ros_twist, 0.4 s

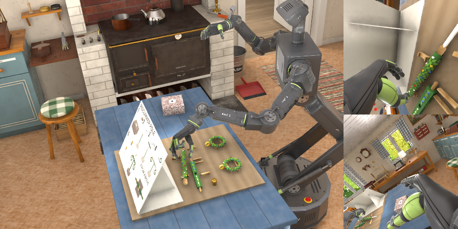R 443 -237 313, 23 94 -24, 97 -20 12, 96, tips 15 -12 123, 21 106 124, 4 106 125, -13 107 122, -28 104 102. L 624 539 81, -4 67 -74, -100 -5 0, 43, tips 15 -18 124, 24 -75 125, 7 -75 125, -10 -40 65, -21 -39 60. Base. Camera 524 1885 1199, 8 -83 -55, -100 -3 -9

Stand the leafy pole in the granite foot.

right_twist: {linear: {x: 0.000, y: 0.000, z: 0.000}, angular: {x: 0.00, y: 0.00, z: 0.00}}
right_gripper: {position: 0.096}
right_thumb: {thumb_x: 0.000, thumb_y: 0.000, thumb_z: 0.000}
right_index: {index_x: 0.000, index_y: 0.000, index_z: 0.000}
right_middle: {middle_x: 0.000, middle_y: 0.000, middle_z: 0.000}
right_ring: {ring_x: 0.000, ring_y: 0.000, ring_z: 0.000}
right_little: {little_x: 0.000, little_y: 0.000, little_z: 0.000}
left_twist: {linear: {x: -0.005, y: 0.029, z: -0.083}, angular: {x: 0.00, y: 0.00, z: 0.00}}
left_gripper: {position: 0.031}
left_thumb: {thumb_x: 0.000, thumb_y: -0.007, thumb_z: 0.000}
left_index: {index_x: 0.000, index_y: 0.005, index_z: 0.000}
left_middle: {middle_x: 0.000, middle_y: 0.005, middle_z: 0.000}
left_ring: {ring_x: 0.000, ring_y: 0.000, ring_z: 0.000}
left_little: {little_x: 0.000, little_y: 0.000, little_z: 0.000}
cmd_vel: {linear: {x: 0.000, y: 0.000}, angular: {z: 0.000}}
